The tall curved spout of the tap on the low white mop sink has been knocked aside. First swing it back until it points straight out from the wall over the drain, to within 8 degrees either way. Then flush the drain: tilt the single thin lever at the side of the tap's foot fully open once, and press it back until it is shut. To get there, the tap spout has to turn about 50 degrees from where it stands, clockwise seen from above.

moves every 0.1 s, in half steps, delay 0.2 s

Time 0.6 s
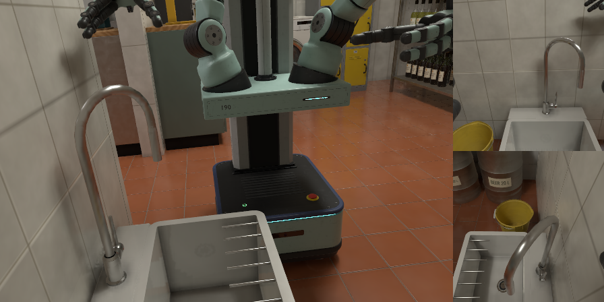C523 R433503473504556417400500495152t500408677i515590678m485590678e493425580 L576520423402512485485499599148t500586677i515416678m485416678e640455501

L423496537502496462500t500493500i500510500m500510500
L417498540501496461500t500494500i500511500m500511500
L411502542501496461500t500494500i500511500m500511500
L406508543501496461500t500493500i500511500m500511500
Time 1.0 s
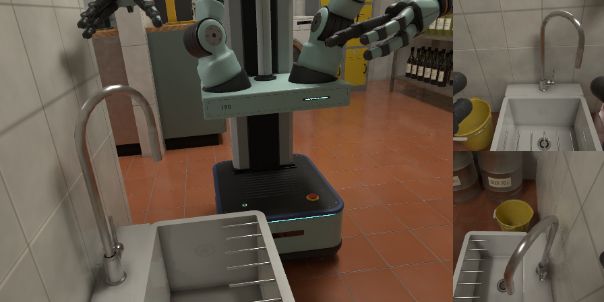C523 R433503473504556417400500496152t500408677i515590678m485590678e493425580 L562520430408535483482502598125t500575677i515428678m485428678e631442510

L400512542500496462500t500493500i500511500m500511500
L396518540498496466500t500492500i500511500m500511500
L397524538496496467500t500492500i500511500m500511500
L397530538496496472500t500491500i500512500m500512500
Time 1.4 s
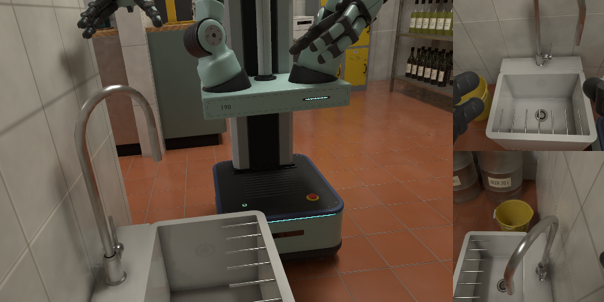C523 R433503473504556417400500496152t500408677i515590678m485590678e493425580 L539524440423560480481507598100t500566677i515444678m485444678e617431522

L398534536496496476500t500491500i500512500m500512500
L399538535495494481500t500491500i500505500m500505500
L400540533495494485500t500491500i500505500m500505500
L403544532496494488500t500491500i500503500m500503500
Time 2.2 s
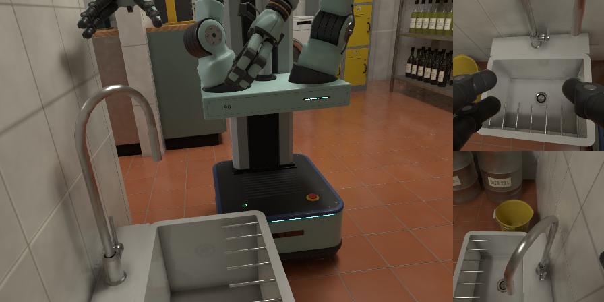C523 R433503473504556417400500496152t500408677i515590678m485590678e493425580 L500540453441576473477517596064t500545677i515459678m485459678e592428519

L418552527501490505500t500495500i500501500m500501500
L417550524502492508500t500501501i500495501m500495501e475560414
L414552525503490514500t500501500e471572410
L415556528504488516500e466584406
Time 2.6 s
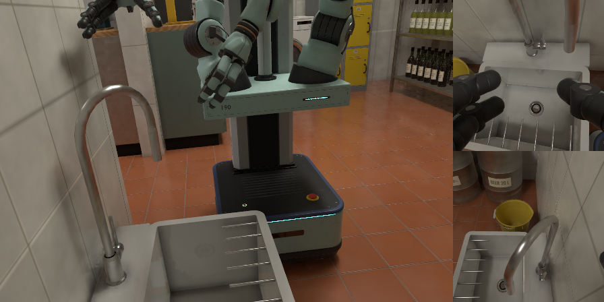C523 R433503473504556417400500496152t500408677i515590678m485590678e493425580 L482551459441575468471517594056t500541676i515463678m485463678e583436506

L420554528506488518500e464590413
L426548525508488517500e467588424
L438542521508490517500e470582437
L449536518508490517500
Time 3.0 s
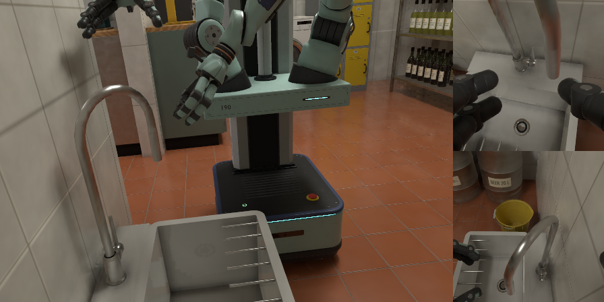C523 R433503473504556417400500496152t500408677i515590678m485590678e493425580 L464562465437570466462510592060t500542677i515460678m485460678e575451489

L461530514508492514500
L473522509505496510500
L488510504501498505500
hold
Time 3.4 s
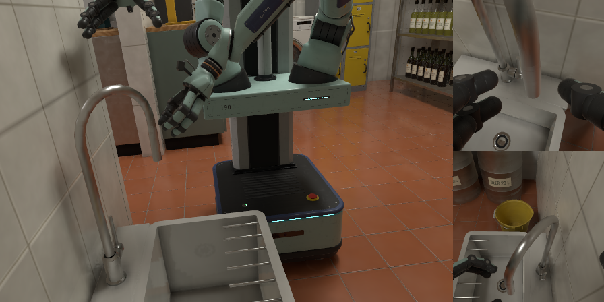C523 R433503473504556417400500495152t500408677i515590678m485590678e493425580 L454569468433566466456501590060t500542677i515460678m485460678e568465479

hold
hold
L488514493t500499500i500501500m500501500
L475528487t500496500i500505500m500505500
L472532485t500492500i500508500m500508500
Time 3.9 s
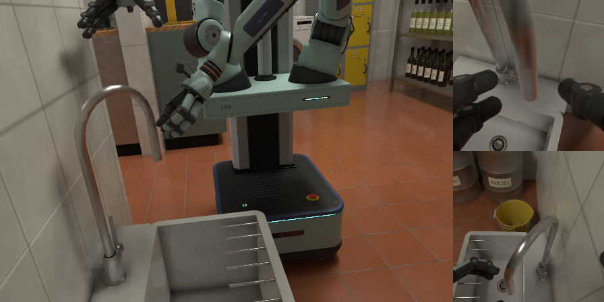C523 R433503473504556417400500495152t500408677i515590678m485590678e493425580 L453570469432564465455500589060t500542677i515460678m485460678e567468477

L475528487t500490500i500511500m500511500
L478524489t500489500i500511500m500511500
L480520490t500488500i500512500m500512500
L487512494t500488500i500512500m500512500
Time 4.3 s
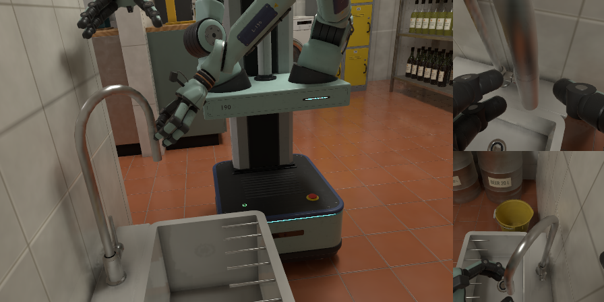C523 R433503473504556417400500495152t500408677i515590678m485590678e493425580 L447576466432565466455500589043t500534677i515469678m485469678e561476475

Lt500488500i500512500m500512500
Lt500498499i500502499m500502499
Lt500496498i500502498m500503498
Lt500493497i500504498m500506497
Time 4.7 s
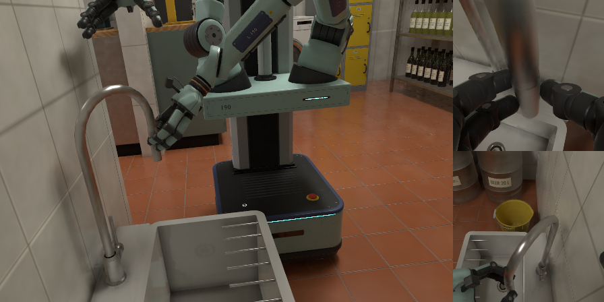C523 R433503473504556417400500495152t500408677i515590678m485590678e493425580 L445578465432565465455500589019t500521677i515481678m485480679e560477475

Lt500492497
Lm500506498
L509498494500502500500i500505498m500507498
L522498483500504500500
L536498468500508500500
L547498454501510503500t500493498
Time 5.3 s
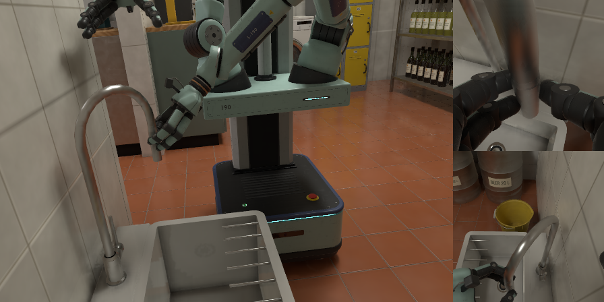C523 R433503473504556417400501495152t500408677i515590678m485590678e493425580 L445578464432565466455500590017t500520676i515482678m485481678e560477474

L553498441501512503500
L552500434499514502500
L547500428499514502500
L542500423499514502500
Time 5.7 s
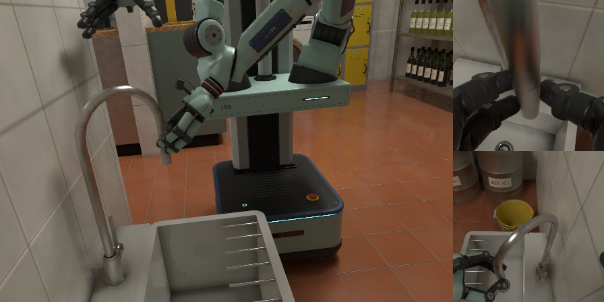C523 R433503473504556417400500495152t500408677i515590678m485590678e493425580 L455578454429564471463500593016t500520676i515483677m485481678e576478470

L536500421501514503500t500492497i500502500
L527500425501512503500
L521500431500510500500
L513500440500510500500
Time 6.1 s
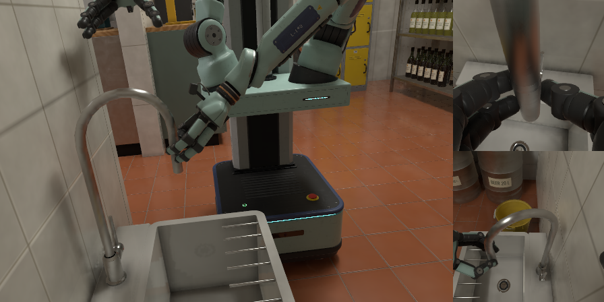C523 R433503473504556417400500495152t500408677i515590678m485590678e493425580 L463578441426563478471500596016t500520676i515484677m485480678e584480468

L508500453499508502500
L506500464499506502500
L502500478
L502500489
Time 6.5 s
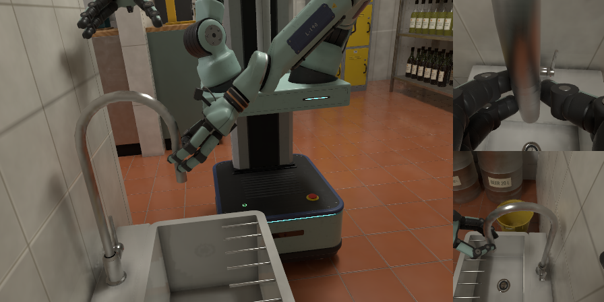C523 R433503473504556417400500495152t500408677i515590678m485590678e493425580 L466578429424563483479500598015t500520676i515485677m485480678e586483467

Lm500510497
hold
L500500500
Lt500495499m500507498
L502500501t500498499m500503499
Lt500501500i500499500m500499500
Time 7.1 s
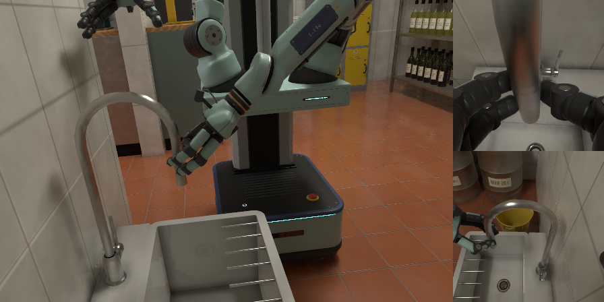C523 R433503473504556417400500495152t500408677i515590678m485590678e493425580 L466578426424562484480501598016t500520676i515485677m485479678e586484466

L504500500
L508500502t500501500i500498500m500499500
L514500504502498501500m500499500
L524502507504496500500t500503500i500497500m500497500
L541510518506494501500t500507500i500492500m500494500
L552522530510490504500t500512500i500487500m500492500
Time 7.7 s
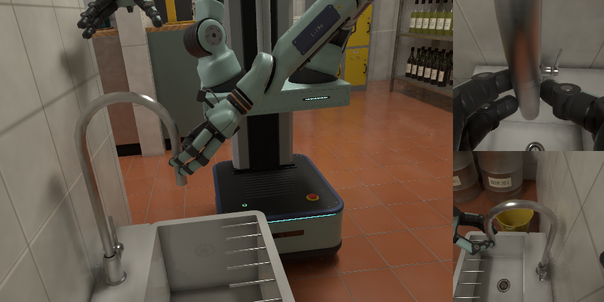C523 R433503473504556417400500495152t500408677i515590678m485590678e493425580 L468578426424562484479500598021t500522676i515481678m485478678e589484466

L549542546513484506500t500508500i500487500
L532558559516480505500i500494500
L500568566515476502500i500499500
L469568563512474500500t500499500i500502500
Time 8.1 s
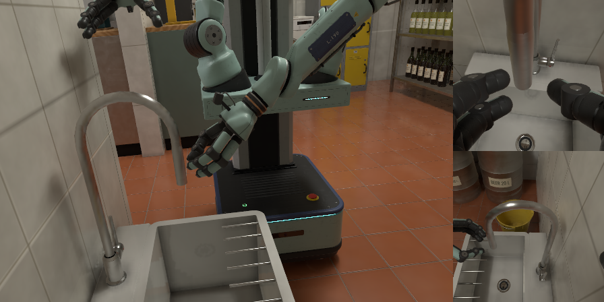C523 R433503473504556417400500495152t500408677i515590678m485590678e493425580 L478585434424562481470492595041t500532676i515468678m485470679e602491464

L441564555508476498500
L423556545504476498500e418570485
L412548533500478496500e396562493
L404542526499480495500
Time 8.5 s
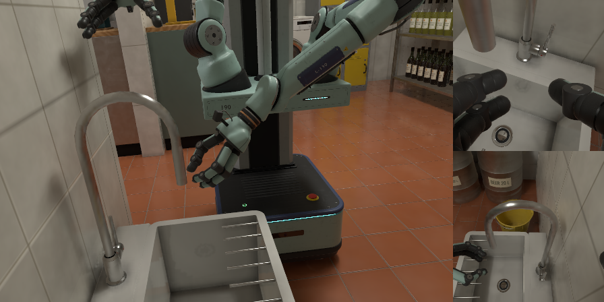C523 R433503473504556417400500495152t500408677i515590678m485590678e493425580 L472597444427563474456484588040t500532676i515469678m485469679e596502461

L401534517496480495500
L399532511493480496500
L399528504491482495500
L399526497490482494500e376532542
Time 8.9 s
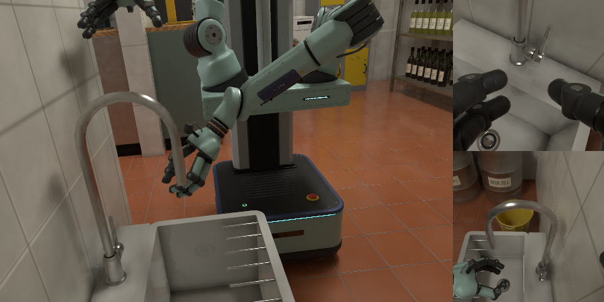C523 R433503473504556417400500496152t500408677i515590678m485590678e493425580 L453606450434565464443486581040t500532676i515469678m485469679e573513461

L407524490490484494500
L418524488491486495500
L431520483490488496500
L444520480490490496500
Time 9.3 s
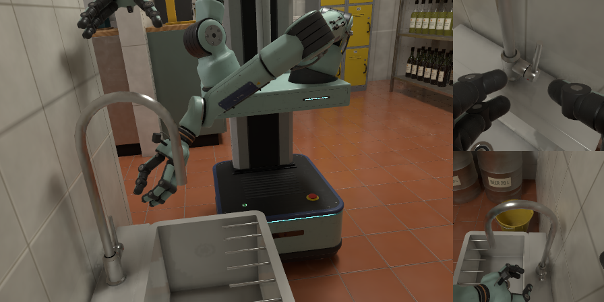C523 R433503473504556417400500496152t500408677i515590678m485590678e493425580 L433613449442566452432493573040t500532676i515469678m485469679e548520469

L459518479492494498500
L471516482496496500500
L486508489497498501500
hold
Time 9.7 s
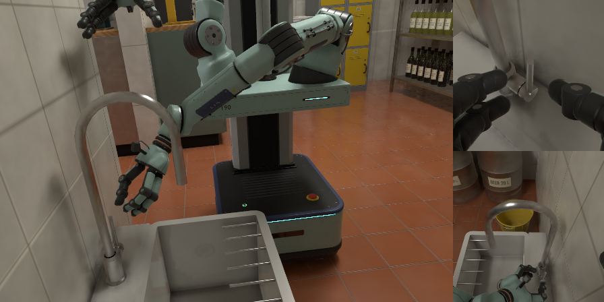C523 R433503473504556417400500496152t500408677i515590678m485590678e493425580 L421618445447565445427499568040t500532676i515469678m485469679e532526479

L499498497
hold
hold
L492508490t500498500i500503500m500505499
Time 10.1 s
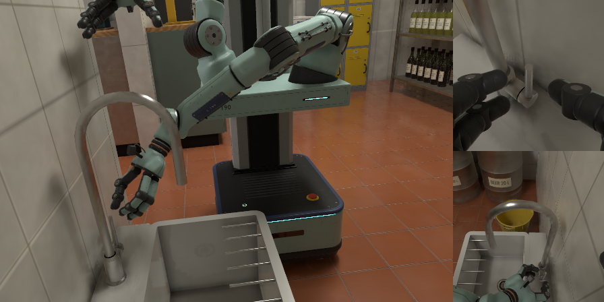C523 R433503473504556417400500495152t500408677i515590678m485590678e493425580 L419619444448564444427500568040t500532676i515469678m485469679e531527480

L481520481t500496500i500504500m500506499
L476526478m500506500
L479526478t500496500i500504500m500505500
L483520482t500496500i500504500m500504500
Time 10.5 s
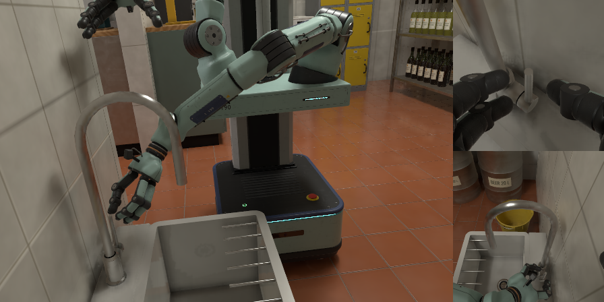C523 R433503473504556417400500495152t500408677i515590678m485590678e493425580 L416622441448564444427500568033t500528676i515473678m485474678e528531482

L488516488t500496500i500504500m500505500
L493506493t500496500i500504500m500505500
Lt500496500i500504500m500505500
L500500500t500496500i500504500m500505500
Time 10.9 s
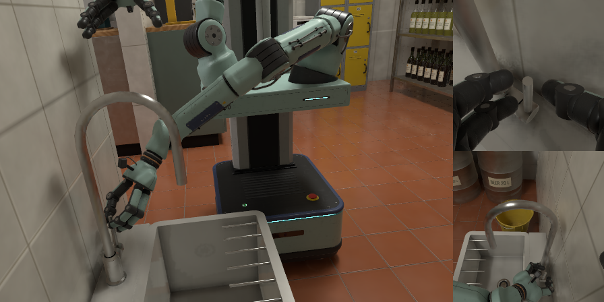C523 R433503473504556417400500495152t500408677i515590678m485590678e493425580 L413625438448564444427500568023t500524676i515477678m485480678e525534485

Lt500496500i500504500m500505500
Lt500496500i500504500m500505500
Lt500496500i500504500m500505500
Lt500496500i500504500m500505500
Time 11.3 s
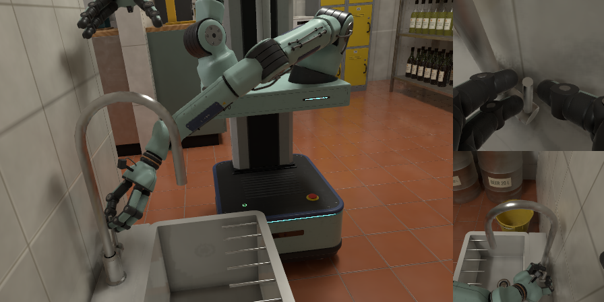C523 R433503473504556417400500495152t500408677i515590678m485590678e493425580 L413625438448564444427500568013t500519676i515482678m485485678e525535485

Lt500496501i500504501m500501500
Lt500501501i500504501
Li500505500m500500499
Li500506500
